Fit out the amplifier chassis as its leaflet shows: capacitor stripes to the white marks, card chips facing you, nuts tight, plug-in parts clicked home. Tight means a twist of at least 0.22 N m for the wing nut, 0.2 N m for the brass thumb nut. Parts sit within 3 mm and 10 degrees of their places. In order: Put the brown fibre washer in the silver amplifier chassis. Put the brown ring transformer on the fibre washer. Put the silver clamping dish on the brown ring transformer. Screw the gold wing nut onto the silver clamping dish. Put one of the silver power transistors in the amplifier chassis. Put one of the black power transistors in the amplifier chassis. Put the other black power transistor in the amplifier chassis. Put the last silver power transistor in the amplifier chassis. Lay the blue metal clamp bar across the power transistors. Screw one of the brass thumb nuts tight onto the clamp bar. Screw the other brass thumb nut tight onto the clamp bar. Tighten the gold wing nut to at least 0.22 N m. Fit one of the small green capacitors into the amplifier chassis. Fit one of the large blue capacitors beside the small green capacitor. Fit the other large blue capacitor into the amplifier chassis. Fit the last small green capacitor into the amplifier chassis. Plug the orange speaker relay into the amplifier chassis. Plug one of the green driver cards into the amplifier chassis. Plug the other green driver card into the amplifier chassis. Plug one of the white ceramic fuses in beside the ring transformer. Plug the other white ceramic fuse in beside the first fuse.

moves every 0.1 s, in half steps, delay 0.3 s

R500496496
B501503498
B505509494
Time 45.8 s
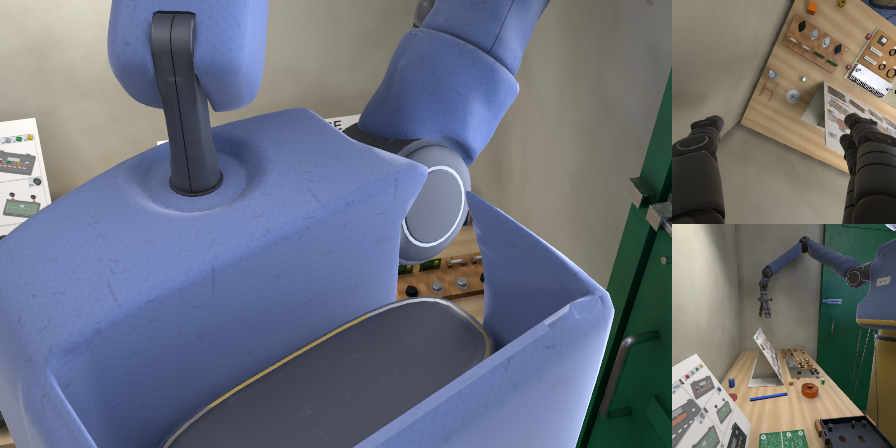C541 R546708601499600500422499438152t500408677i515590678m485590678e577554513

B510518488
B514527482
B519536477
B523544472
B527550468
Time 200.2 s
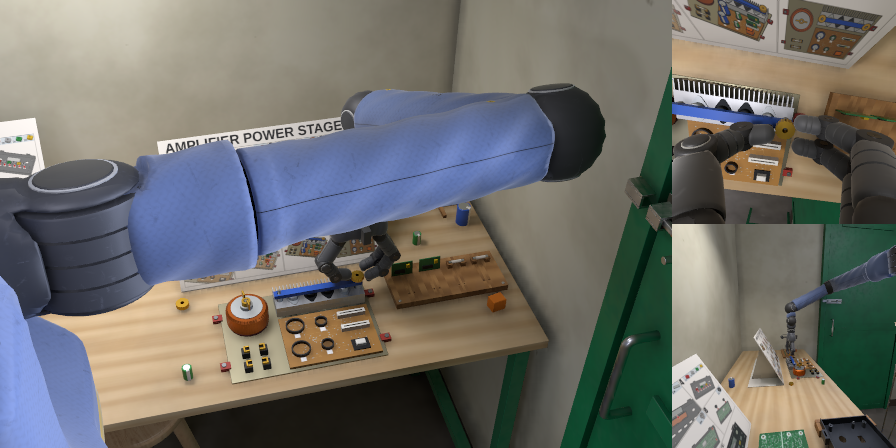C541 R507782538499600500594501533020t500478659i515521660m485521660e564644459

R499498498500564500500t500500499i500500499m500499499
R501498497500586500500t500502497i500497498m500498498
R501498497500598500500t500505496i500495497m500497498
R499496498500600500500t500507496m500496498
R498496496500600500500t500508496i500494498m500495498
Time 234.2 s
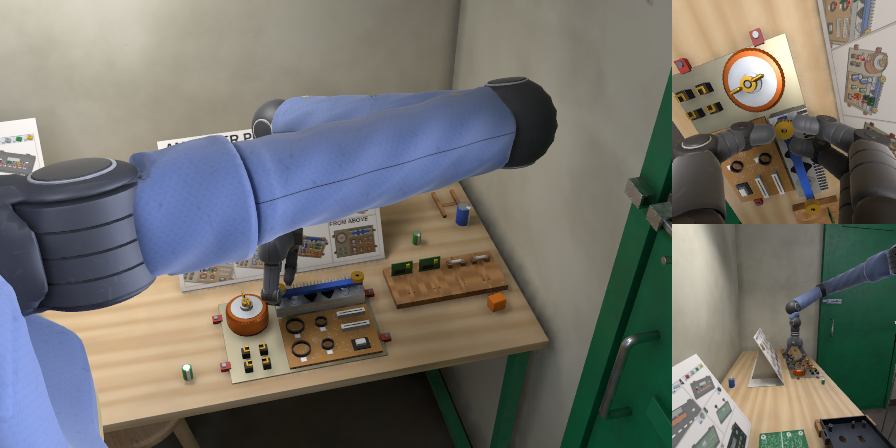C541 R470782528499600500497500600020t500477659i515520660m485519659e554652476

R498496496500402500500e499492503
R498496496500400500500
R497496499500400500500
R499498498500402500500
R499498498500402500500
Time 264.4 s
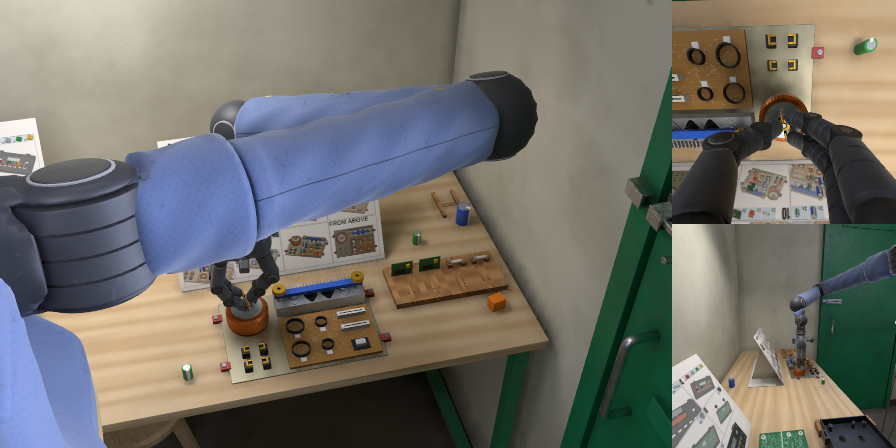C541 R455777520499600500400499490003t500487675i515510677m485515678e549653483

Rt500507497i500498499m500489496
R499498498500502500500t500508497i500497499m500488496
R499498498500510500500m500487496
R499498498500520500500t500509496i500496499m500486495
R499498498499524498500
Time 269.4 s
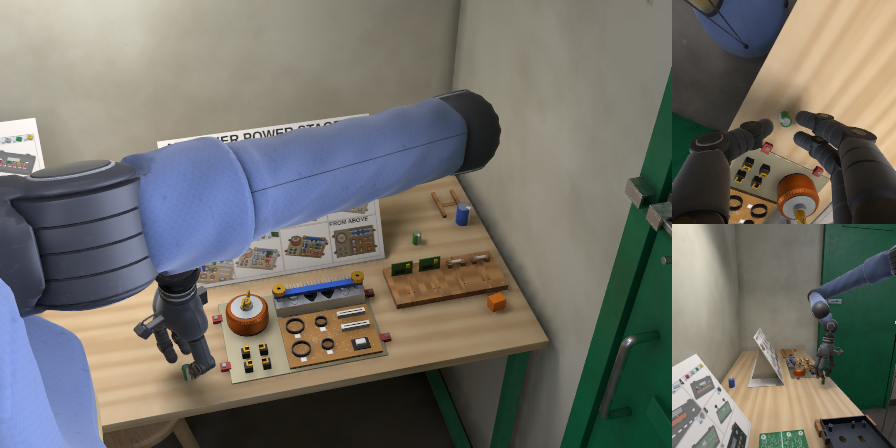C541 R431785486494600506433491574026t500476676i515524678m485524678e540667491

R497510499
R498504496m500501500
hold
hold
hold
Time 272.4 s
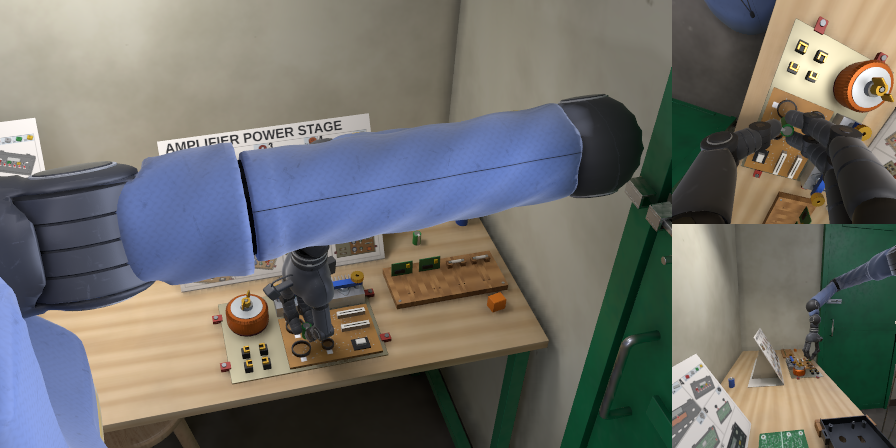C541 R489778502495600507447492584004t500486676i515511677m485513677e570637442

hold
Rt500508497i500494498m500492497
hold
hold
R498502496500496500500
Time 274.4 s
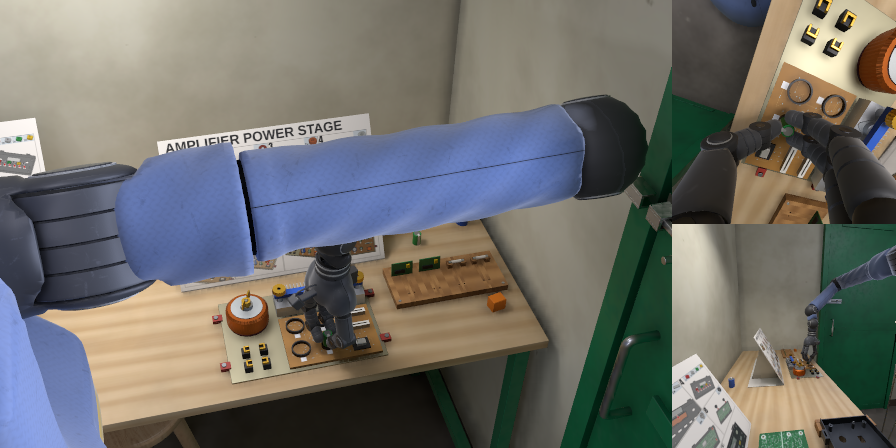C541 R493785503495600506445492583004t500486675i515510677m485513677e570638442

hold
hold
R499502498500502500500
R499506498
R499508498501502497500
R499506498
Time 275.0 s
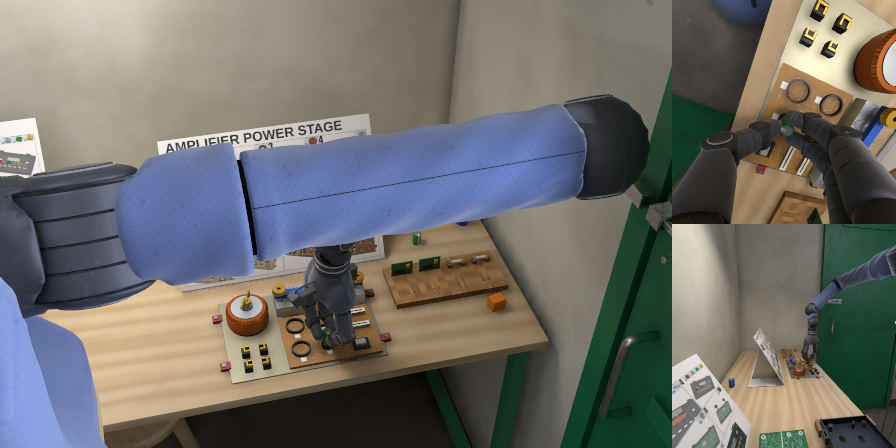C541 R493784503495600507445492583004t500486675i515510677m485513677e570638442

R498506496
R498508496
R501508497
hold
R500506496m500489496
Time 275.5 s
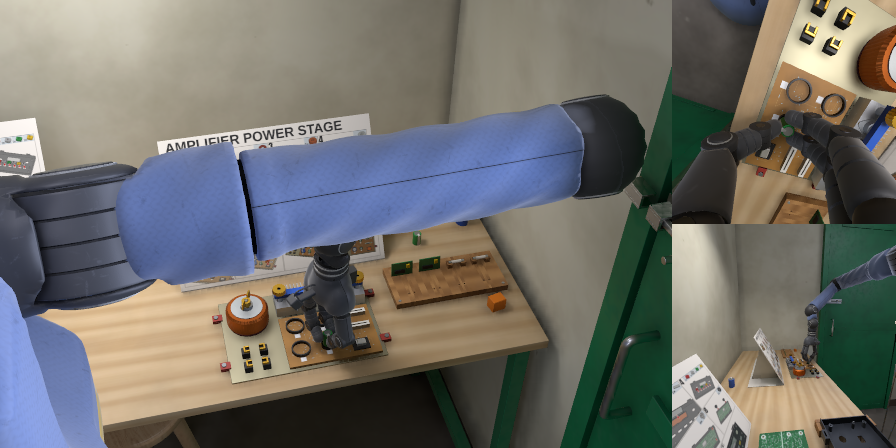C541 R493786503496600507446492584003t500486675i515510677m485514677e570638443

hold
R500504496
R500496496
R500486496
R500486496
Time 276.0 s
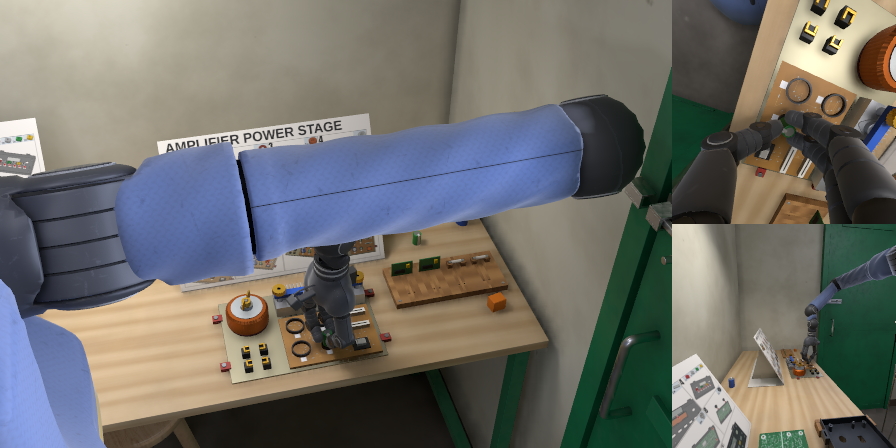C541 R493786503496600507446492584003t500487675i515510677m485514677e570639443

R499492494
R497498495
R498502496t500507498i500495498m500491497
R499504498
R499506498
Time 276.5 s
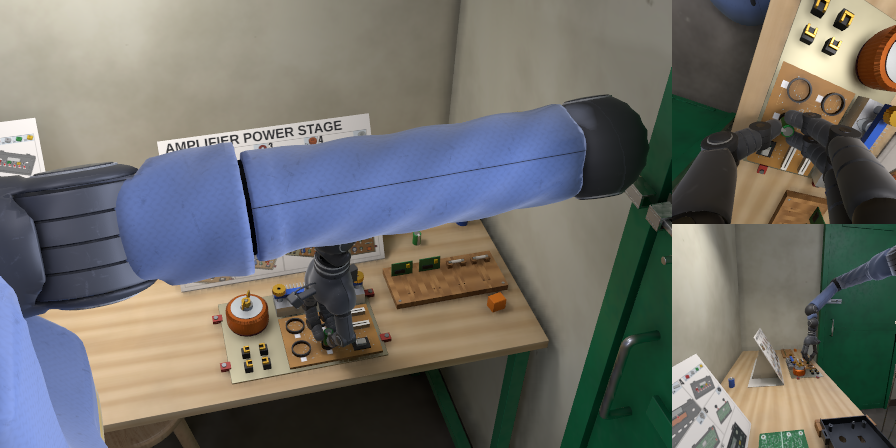C541 R494785502496600507446492584003t500486675i515510677m485513677e570638442

R499508498t500506498i500496498m500493497
R498510496t500505498
Rt500504499i500497499
hold
Rt500506498i500496499m500491497
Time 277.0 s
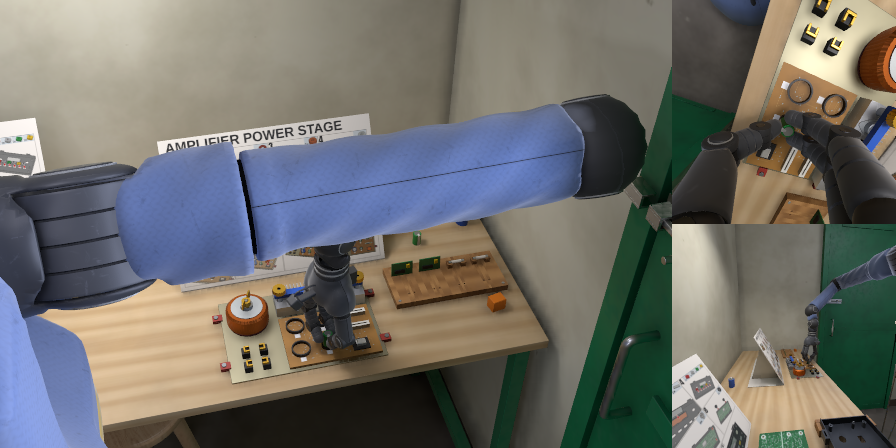C541 R493786503496600507446492584003t500486676i515510677m485514677e570638443

hold
R500504496
R500496496m500492498
R501486497
R498486501
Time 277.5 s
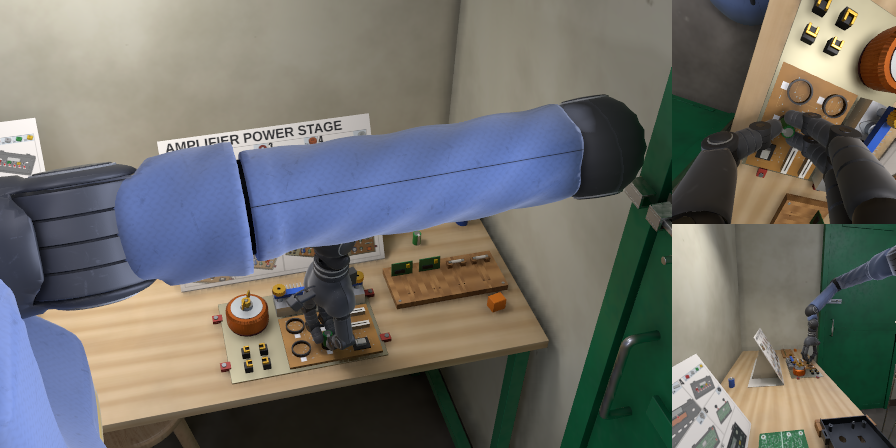C541 R493786503496600507446492584003t500486676i515510677m485513677e570638443

R496490502
R496498500t500505498i500498499m500494497
R497502499i500499499
R499506498m500494498
R499506498
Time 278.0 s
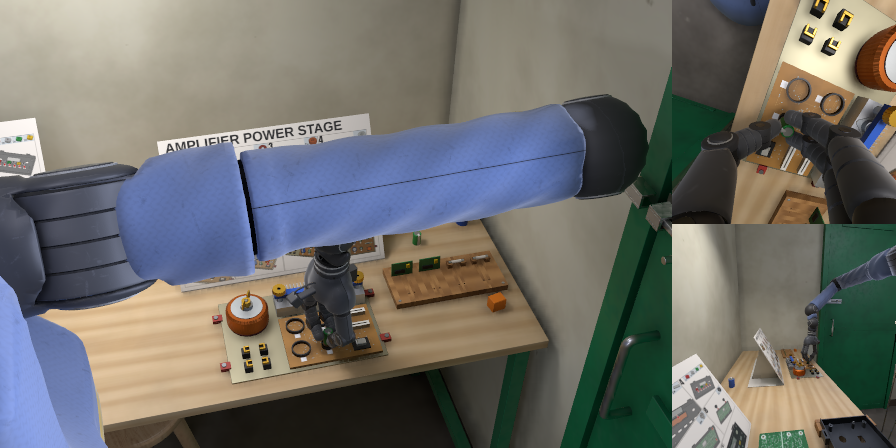C541 R493784503496600507446492584004t500485676i515509677m485513678e570638443

R499506498m500493498
R498508496t500506498i500497499
Rm500493497
hold
hold
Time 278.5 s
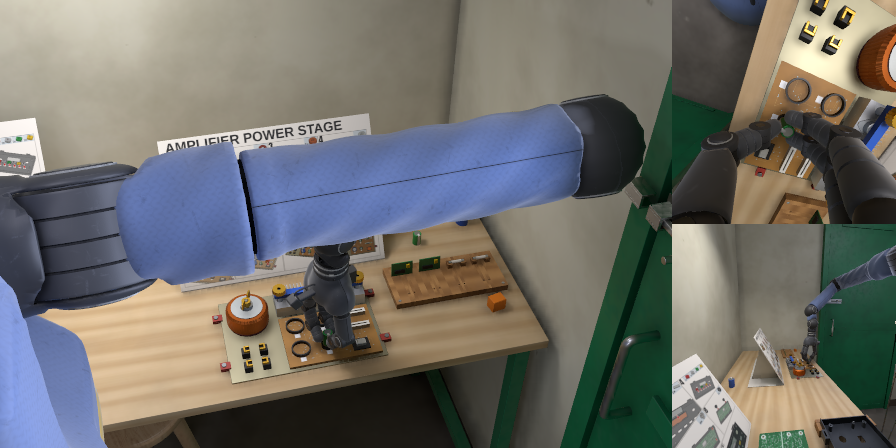C541 R493786503496600507446492584004t500485676i515510677m485513677e570639444

R499506498t500510496i500494498m500489496
R499508498t500514494i500492497m500486495
R499510498i500492497
R499510498t500514494
hold
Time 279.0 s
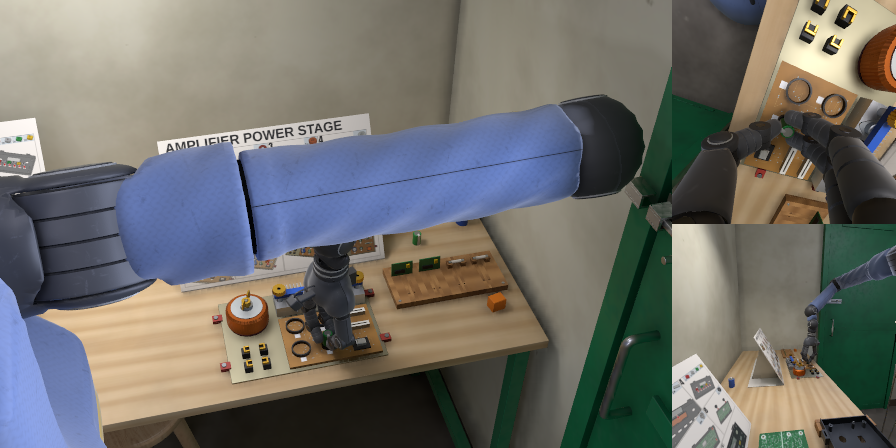C541 R493787503496600507446492584003t500486676i515509676m485513677e570639444

R498506496
hold
hold
R499498498
R499492498
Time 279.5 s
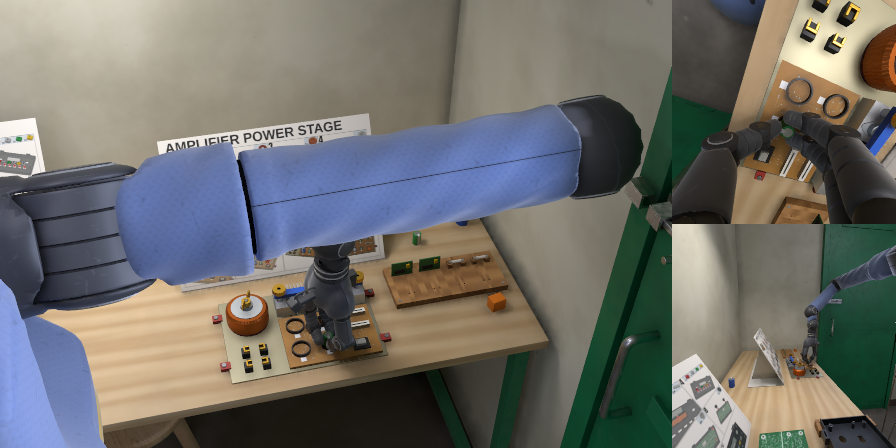C541 R493788503496600507446492584002t500486676i515508676m485513677e570639444

R499492498
hold
hold
R498494496500502500500t500508497i500496499m500493497
Rt500500499i500499500m500499500
R499494498500502500500t500498500i500501500m500501500
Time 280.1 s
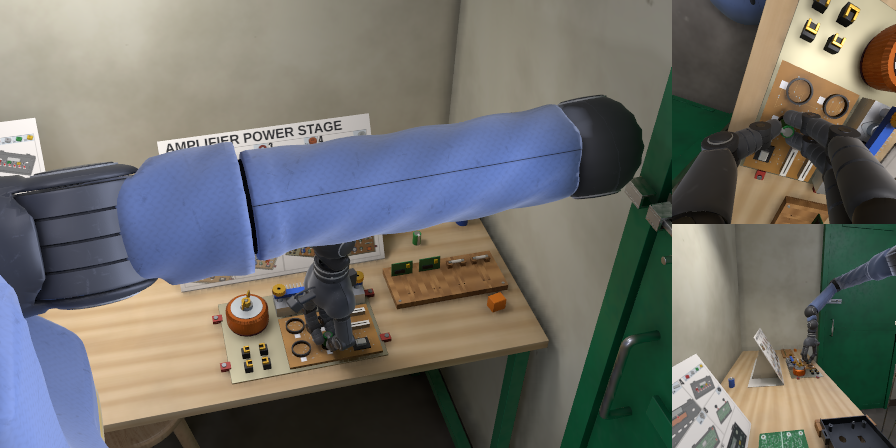C541 R493787503496600507446492584002t500486676i515509677m485513677e570639444

R499492498t500497500i500503500m500502500
R499478498t500497500i500504500m500504500
R500462500500498500500t500493500i500511500m500508500e507492476
R512446514t500484500i500519499m500518499
R526438531i500520500m500515500
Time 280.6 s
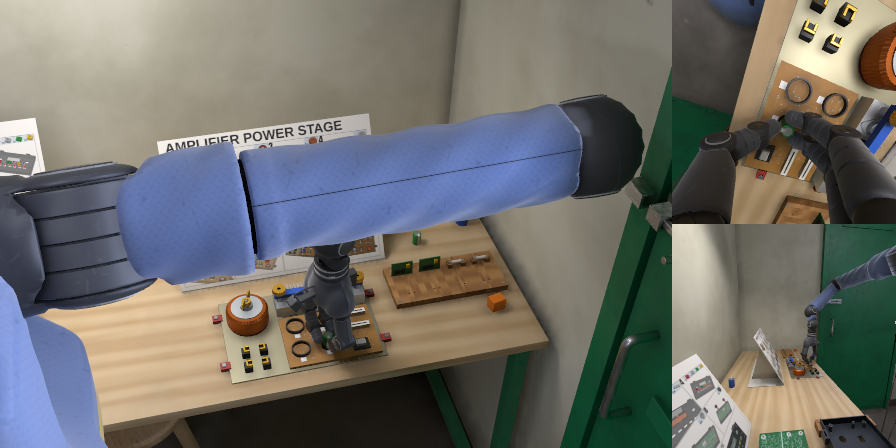C541 R493786503496600507447492585009t500482676i515512678m485516678e570638443

R549444560500500500500i500513500
R568460586i500505501
R578476601
R582484603500500500500
R582488603
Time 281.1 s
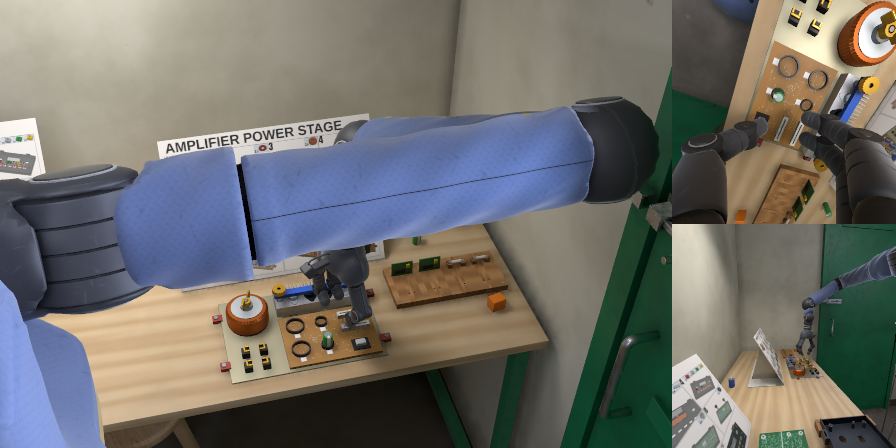C541 R503773515495600507446492584043t500467676i515532677m485532678e571636438

R582492603
R582494603502500499500
R582496603
R584498602e481522556
R582500603504500498500e476522564
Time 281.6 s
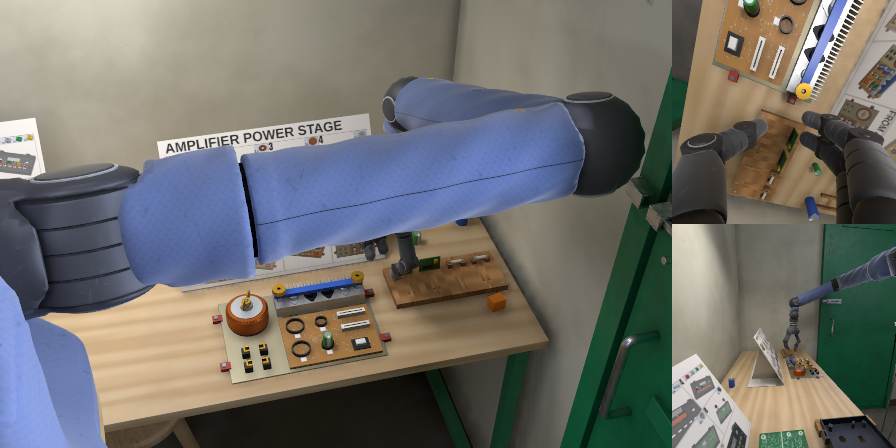C541 R525771543494600506446492584044t500467676i515533678m485533678e569639446

R582502603e470522574
R581504602504502498500
R582502603
R579504598502500499500
R569506588
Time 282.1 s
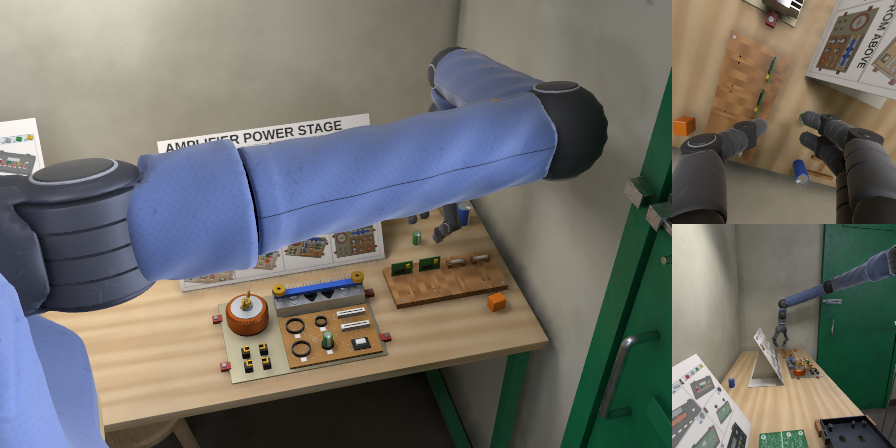C541 R547772571493600507446490584044t500467676i515533678m485533678e562645463

R556508572
R539512550
R523514526
R509508509
hold
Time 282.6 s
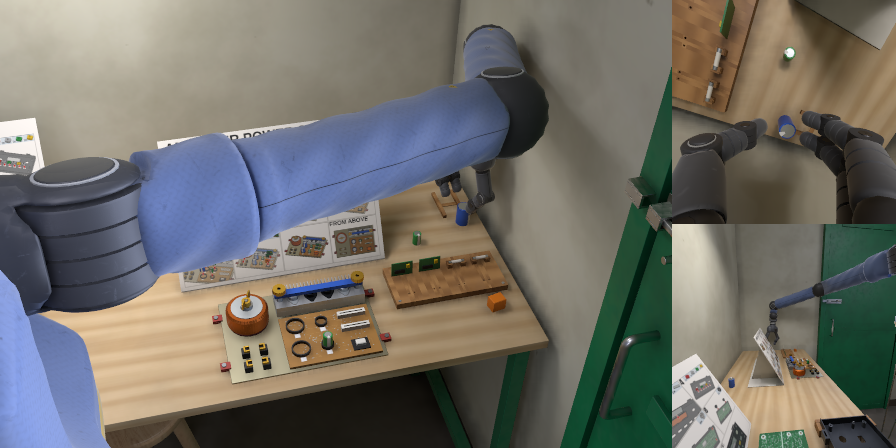C541 R564775592492599507446490584044t500467676i515533678m485533678e550652483

R501498497
hold
R496498497502500499500
R499504498
R504510498502500499500
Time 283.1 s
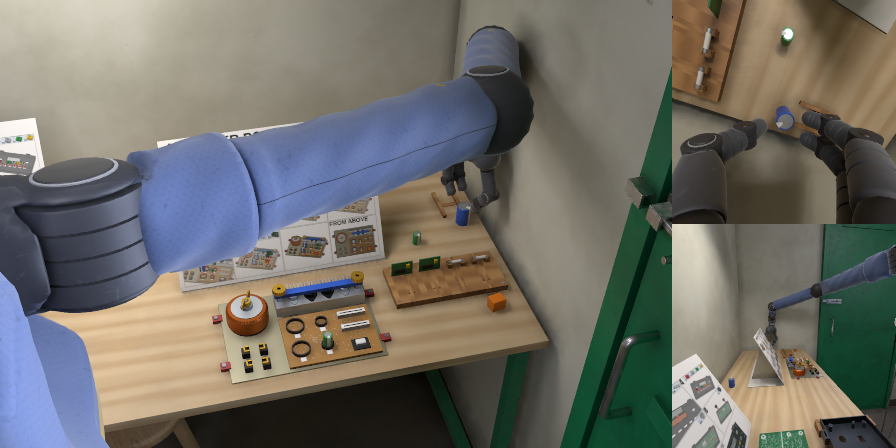C541 R566777594494599508446490584044t500467676i515533678m485533678e548653485

R502514499
R499516498
R498516496
R498516496
R498516496
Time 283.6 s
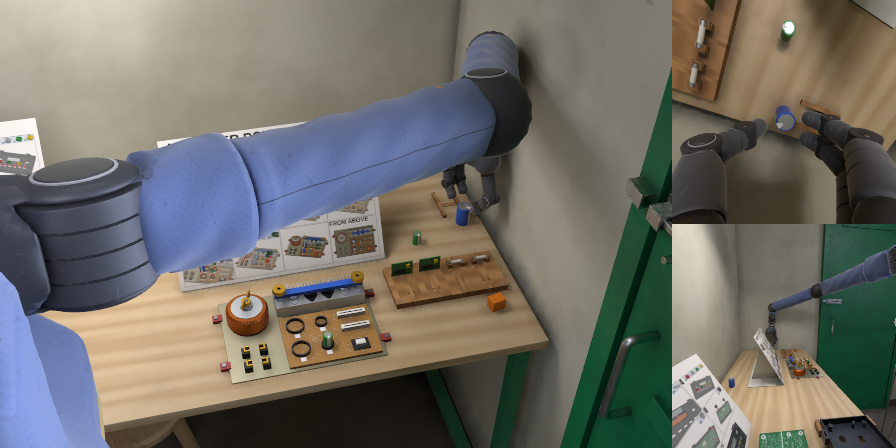C541 R566780594494599509446489584044t500467676i515533678m485533678e547655486

R498516496
R498514496
R497508499
R499502498
hold
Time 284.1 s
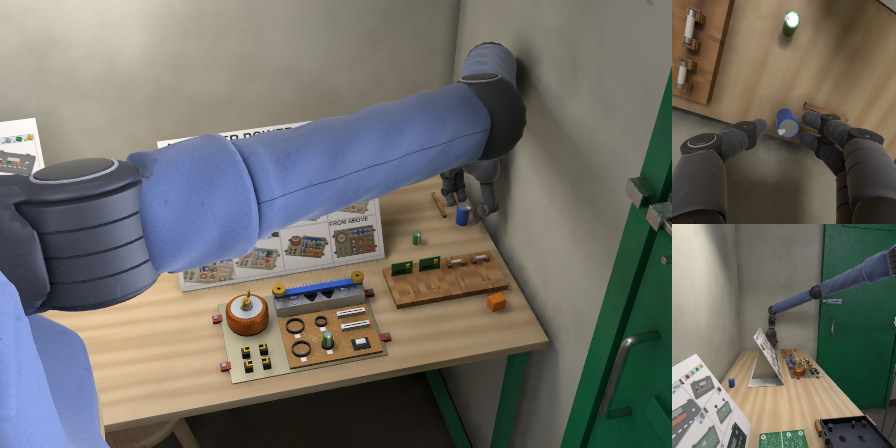C541 R566786594494599509446489584044t500467676i515533678m485533678e546657487

hold
hold
hold
R498496496500502500500t500503500i500496500m500497500
Rt500511500i500488500m500489500
R498496496500502500500i500488500m500489500
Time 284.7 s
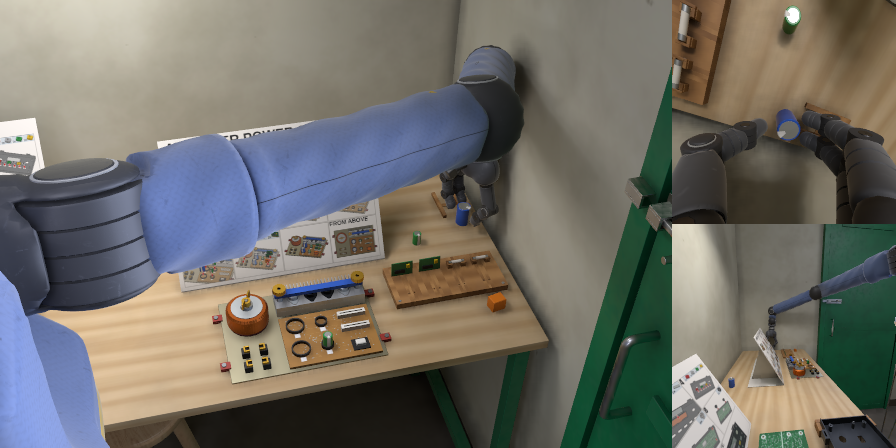C541 R566786594494599509446489584044t500467676i515533678m485533678e546658487

Rt500511500i500488500m500489500
Ri500498500m500493500
Rt500503498i500497498m500498499
Rt500507497i500493497m500496498
R495494496t500508497i500492497
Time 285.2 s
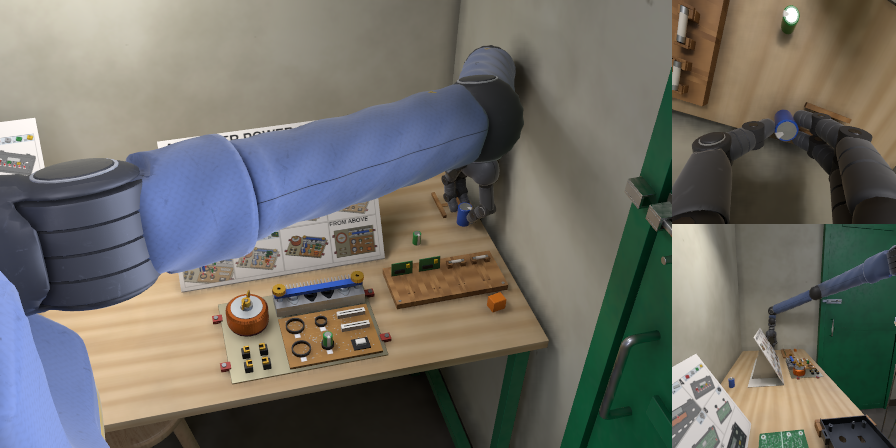C541 R566786594494599509447489584021t500477677i515522679m485521678e546658487

R492482490t500509497i500492498m500494498e497494506
R485470481502502499500i500492498
R466464464502508499500
R448468442500512500500t500509497
R430468422498518501500i500491497m500494498
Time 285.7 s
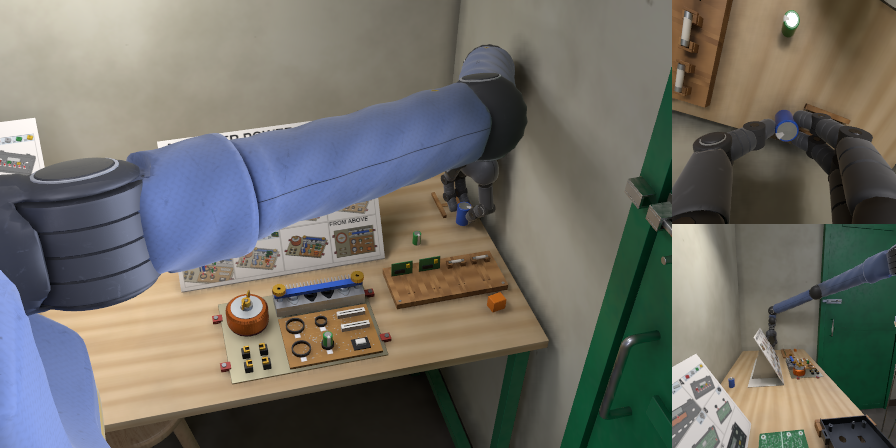C541 R565784593494599509448489585020t500478676i515521678m485520677e548655484

R418470408498522501500t500511496i500490497m500493498
R410470403498524501500t500512495i500489496m500492497
R407472401498524501500t500513495i500488496m500491497
R407474401496524502500
R408476400496524502500
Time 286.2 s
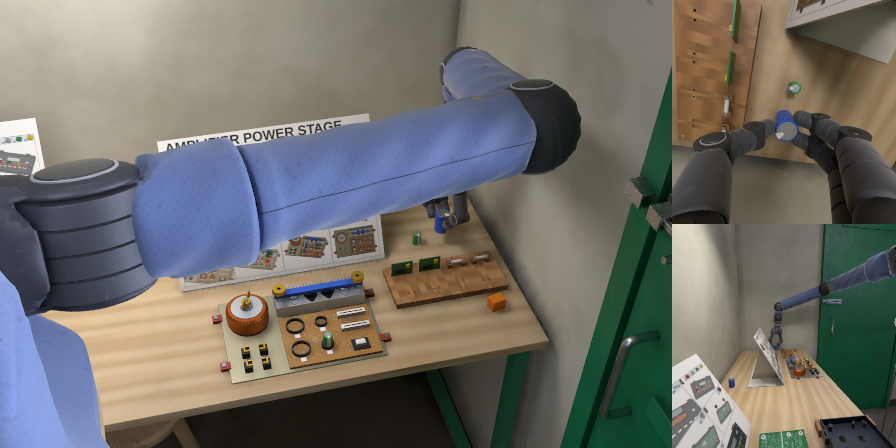C541 R547776573497599510462490592019t500479676i515521678m485520677e561647464

R408478400496524502500
R407478398499524503500
R406478399499524503500
R406482399496526502500
R406484399496526502500
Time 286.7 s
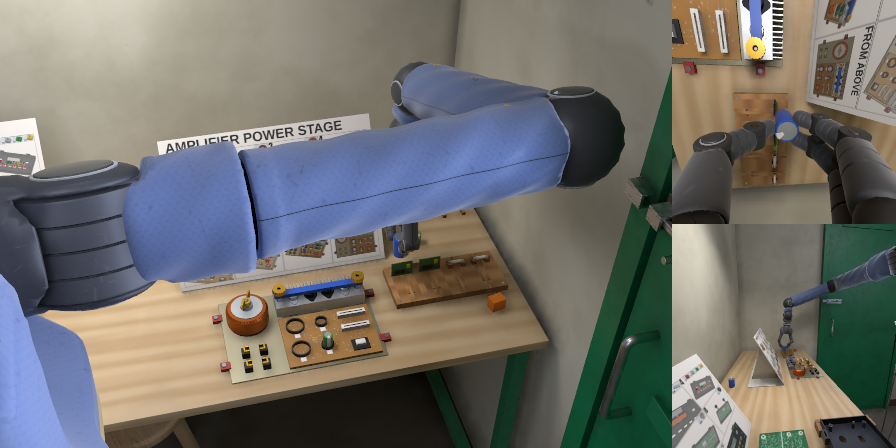C541 R524771548500600510483490598019t500479676i515521678m485520677e568640450

R406486399496524502500
R407490398496524502500
R408494400496524502500
R408504400496524502500
R412516407496524502500
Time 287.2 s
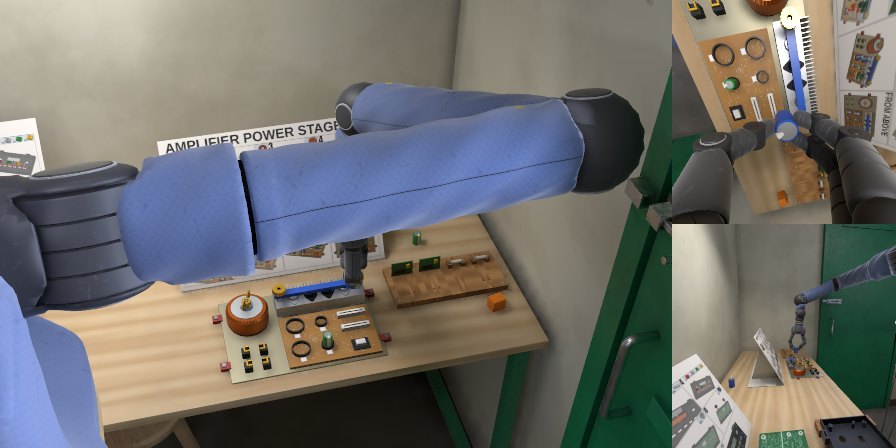C541 R500767522501600509506491599019t500479676i515521678m485520677e570637444

R432538426498518501500
R454554450498512501500
R477554474
R492542490
R498522496
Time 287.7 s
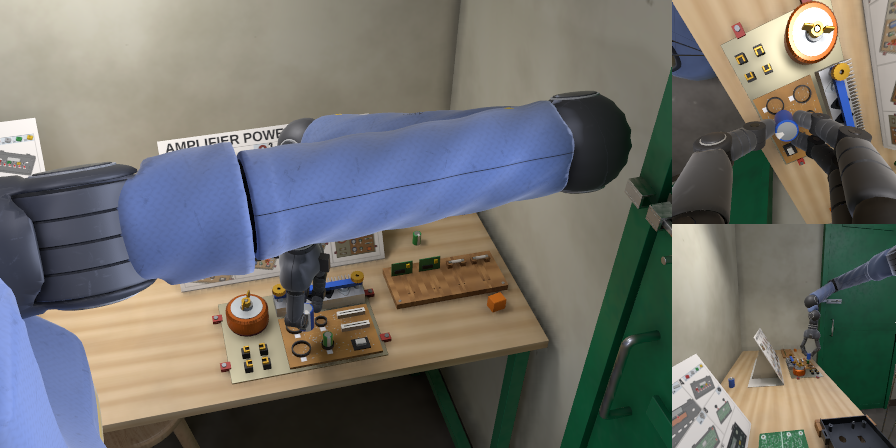C541 R481774501502600507524492597019t500479676i515521678m485520677e567642451

hold
Rt500511496i500490496m500494498
Rt500509497i500491497m500495499
hold
hold
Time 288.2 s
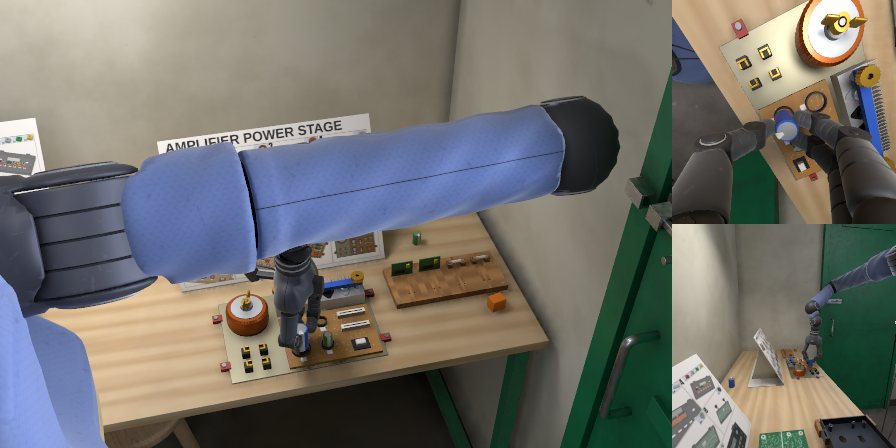C541 R480780500502600507524493597019t500479676i515521678m485520677e566645453

hold
R497496499
hold
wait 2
R501500497504504498500t500514495i500488496m500491497
R500504496505508497500t500516494i500486495m500490496
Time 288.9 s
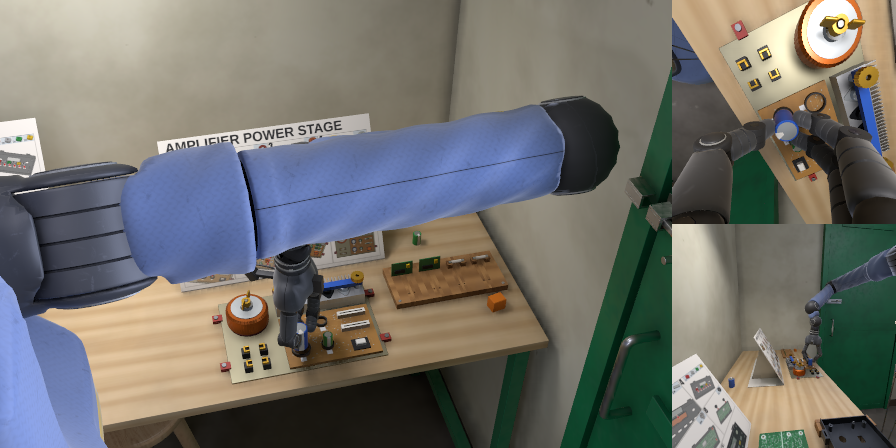C541 R480780500501600507524493597019t500479676i515521678m485520678e566645453

R500506496505506497500m500489496
R498506496t500516494i500485495
R498506496
R499506498
R499504498
hold
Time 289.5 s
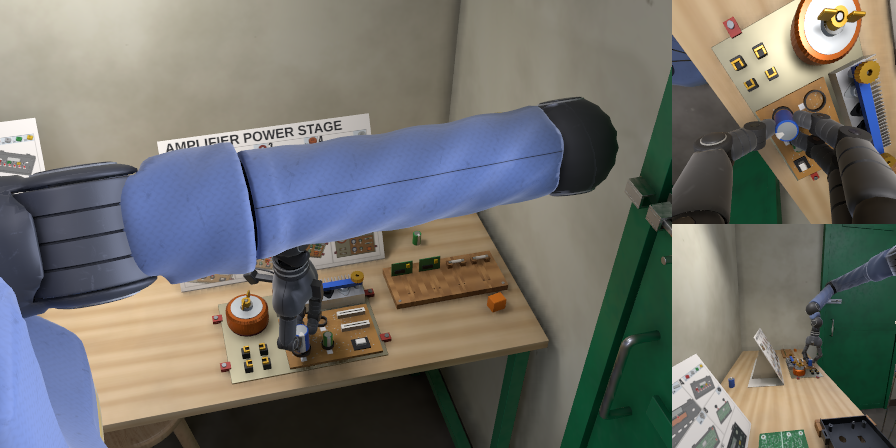C541 R480782500503599510528490596018t500479676i515520678m485519677e566646454

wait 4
R498496496
hold
hold
hold
R498502496
R498508496
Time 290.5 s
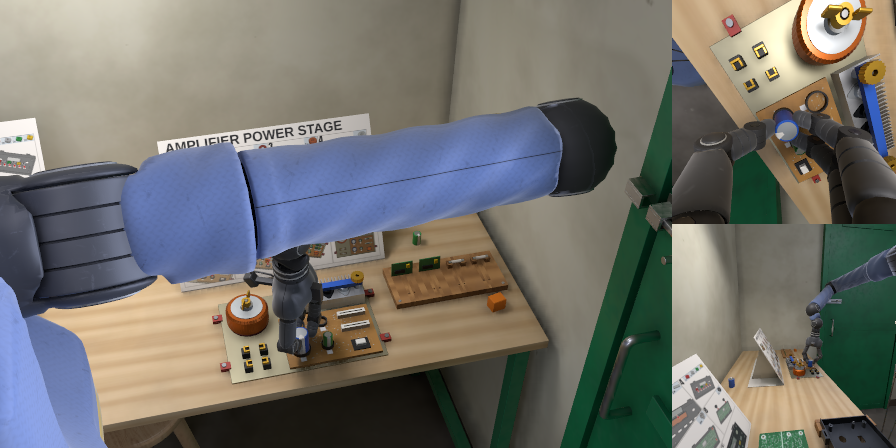C541 R481783500503599510528490596018t500479676i515520678m485519677e566646454

R499512498
R499516498t500518492i500484494m500488495
Rt500520491i500482493m500486495
Rt500522491i500480493m500483494
hold
hold
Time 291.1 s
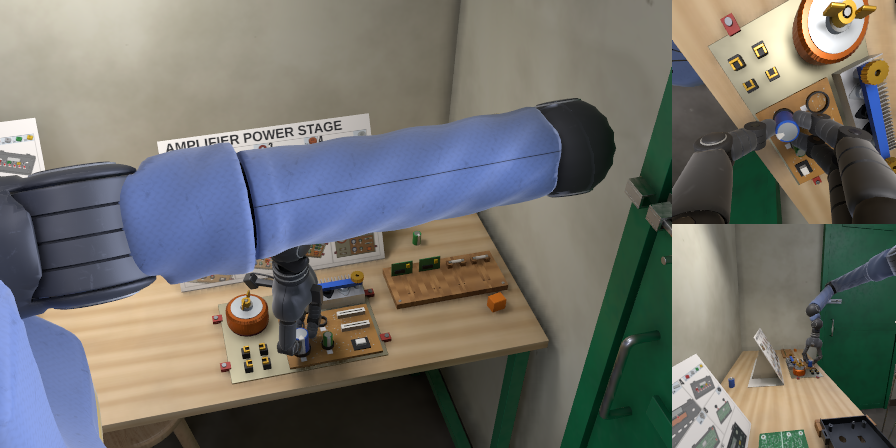C541 R480784500503599510528490595017t500480675i515521677m485520677e566646454

R499506498
R499502498
R499496498
R499494498
R499494498
Rt500520492i500483494m500485495
Rt500516494i500487495m500489496
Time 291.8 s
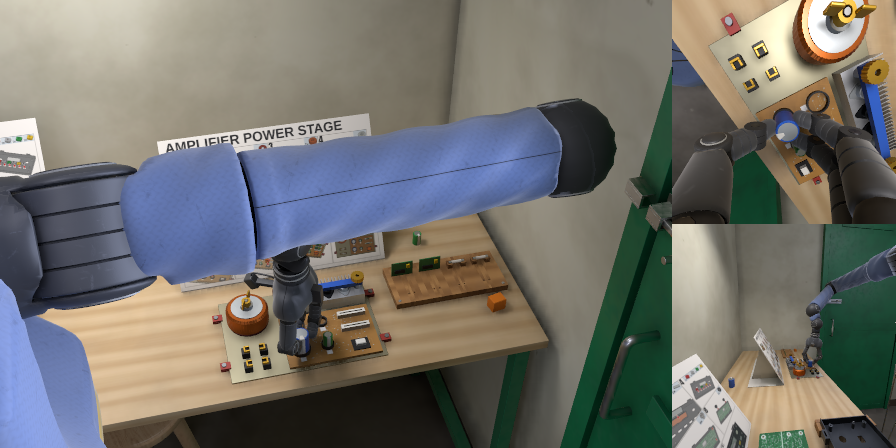C541 R481784500503599509528490596017t500480675i515520678m485519677e566646454

Rt500518492i500485494m500487495
Rt500515494i500487496m500490496
Rt500505498i500496499m500496499
R498494496499502498500t500499500i500501500m500501500
Rt500498500i500502500m500502500
R499494498t500497500i500503500m500503500
R499484498500498500500t500496500i500504500m500504500
R496470497500496500500t500489500i500510499m500511500
R493452499500492500500t500491500m500509500
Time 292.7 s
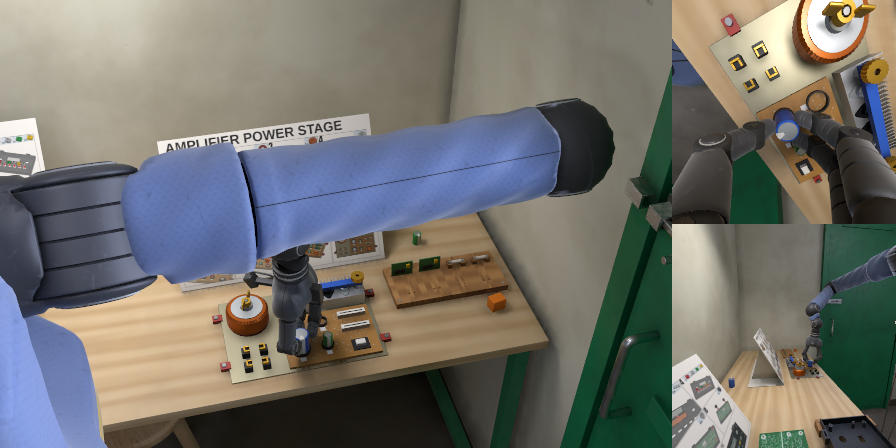C541 R481784500504600509529490595023t500477676i515523678m485522678e566646454

R487438501500486500500i500506500
R468428504500470500500
R443426508500454500500m500501500
R415442512500440500500t500499501
R393462518499432498500
